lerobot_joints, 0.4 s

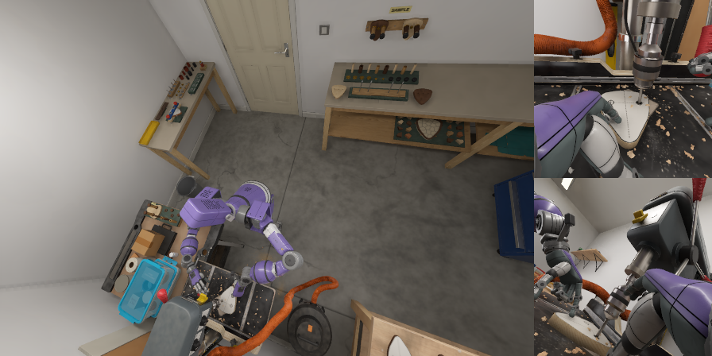R joints 60 35 -26 106 102 -36 -45, 554 -31 275, 39 73 -56, 26 50 83, 96, tips 15 -12 123, 21 106 124, 4 106 125, -13 106 121. L joints 140 62 -119 127 55 -41 107, 507 118 224, 7 -58 -81, -98 -18 5, 57, tips 15 2 124, 15 -96 125, 6 -43 74, -10 -40 66. Torso joints 418. Base. Camera 180 548 1553, -30 -31 -90, -30 93 -21
{"right_j1.pos": 60.2, "right_j2.pos": 35.5, "right_j3.pos": -26.1, "right_j4.pos": 105.7, "right_j5.pos": 101.9, "right_j6.pos": -35.9, "right_j7.pos": -45.4, "right_grip.pos": 100, "right_thumb_x.pos": 14.8, "right_thumb_y.pos": -12.5, "right_thumb_z.pos": 122.9, "right_index_x.pos": 21.0, "right_index_y.pos": 105.9, "right_index_z.pos": 123.8, "right_middle_x.pos": 4.1, "right_middle_y.pos": 106.2, "right_middle_z.pos": 125.1, "right_ring_x.pos": -12.7, "right_ring_y.pos": 106.3, "right_ring_z.pos": 121.3, "left_j1.pos": 139.8, "left_j2.pos": 62.1, "left_j3.pos": -119.2, "left_j4.pos": 126.6, "left_j5.pos": 55.2, "left_j6.pos": -40.5, "left_j7.pos": 106.7, "left_grip.pos": 59, "left_thumb_x.pos": 15.2, "left_thumb_y.pos": 1.9, "left_thumb_z.pos": 124.4, "left_index_x.pos": 15.1, "left_index_y.pos": -95.9, "left_index_z.pos": 124.7, "left_middle_x.pos": 6.2, "left_middle_y.pos": -43.3, "left_middle_z.pos": 74.4, "left_ring_x.pos": -9.8, "left_ring_y.pos": -39.8, "left_ring_z.pos": 66.3, "t1.pos": 417.9, "forward.pos": 0.0, "left.pos": 0.0, "turn_left.pos": 0.0}

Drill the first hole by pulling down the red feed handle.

{"right_j1.pos": 60.3, "right_j2.pos": 35.5, "right_j3.pos": -26.1, "right_j4.pos": 105.3, "right_j5.pos": 101.8, "right_j6.pos": -35.7, "right_j7.pos": -44.9, "right_grip.pos": 100, "right_thumb_x.pos": 14.9, "right_thumb_y.pos": -12.7, "right_thumb_z.pos": 122.5, "right_index_x.pos": 21.0, "right_index_y.pos": 105.9, "right_index_z.pos": 123.8, "right_middle_x.pos": 4.1, "right_middle_y.pos": 106.4, "right_middle_z.pos": 125.1, "right_ring_x.pos": -14.2, "right_ring_y.pos": 105.1, "right_ring_z.pos": 122.0, "left_j1.pos": 139.8, "left_j2.pos": 61.8, "left_j3.pos": -119.3, "left_j4.pos": 126.3, "left_j5.pos": 55.8, "left_j6.pos": -40.4, "left_j7.pos": 106.4, "left_grip.pos": 58, "left_thumb_x.pos": 15.4, "left_thumb_y.pos": 2.5, "left_thumb_z.pos": 124.4, "left_index_x.pos": 14.1, "left_index_y.pos": -93.9, "left_index_z.pos": 125.7, "left_middle_x.pos": 6.2, "left_middle_y.pos": -43.3, "left_middle_z.pos": 74.5, "left_ring_x.pos": -9.8, "left_ring_y.pos": -40.5, "left_ring_z.pos": 66.0, "t1.pos": 417.8, "forward.pos": -0.1, "left.pos": 0.0, "turn_left.pos": 0.0}
